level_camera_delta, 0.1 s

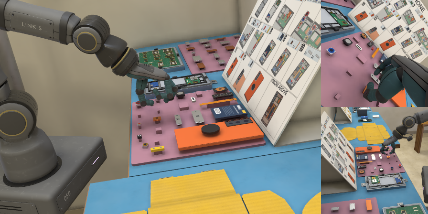R -47 310 739, 4 100 1, 100 -4 7, 12, tips 15 22 91, 14 56 92, 6 37 62. Base. Camera 352, -6 39 92, 99 14 0

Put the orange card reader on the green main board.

R491507483499500502499t500500500i500500500m500500500 B500500500
